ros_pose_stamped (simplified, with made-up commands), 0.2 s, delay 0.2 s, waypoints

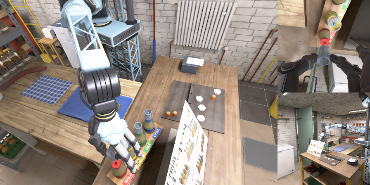R 680 770 246, 24 9 -97, -39 92 -1, 28, tips 0 -27 175, 30 94 176, 0 24 178, -30 95 177. Base. Camera 742 1009 776, -47 -48 -74, -65 76 -8
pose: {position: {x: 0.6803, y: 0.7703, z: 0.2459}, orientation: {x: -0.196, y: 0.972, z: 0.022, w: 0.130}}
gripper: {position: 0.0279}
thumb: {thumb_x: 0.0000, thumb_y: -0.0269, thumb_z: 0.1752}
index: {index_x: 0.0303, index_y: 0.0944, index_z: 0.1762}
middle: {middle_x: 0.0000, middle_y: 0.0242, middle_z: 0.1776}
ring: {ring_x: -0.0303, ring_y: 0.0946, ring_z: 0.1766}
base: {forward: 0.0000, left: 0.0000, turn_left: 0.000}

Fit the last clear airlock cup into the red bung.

pose: {position: {x: 0.6846, y: 0.7743, z: 0.2420}, orientation: {x: -0.195, y: 0.971, z: 0.025, w: 0.138}}
gripper: {position: 0.0139}
thumb: {thumb_x: 0.0000, thumb_y: -0.0140, thumb_z: 0.1713}
index: {index_x: 0.0303, index_y: 0.0940, index_z: 0.1763}
middle: {middle_x: 0.0000, middle_y: 0.0032, middle_z: 0.1703}
ring: {ring_x: -0.0303, ring_y: 0.0945, ring_z: 0.1767}
base: {forward: 0.0000, left: -0.0003, turn_left: 0.000}
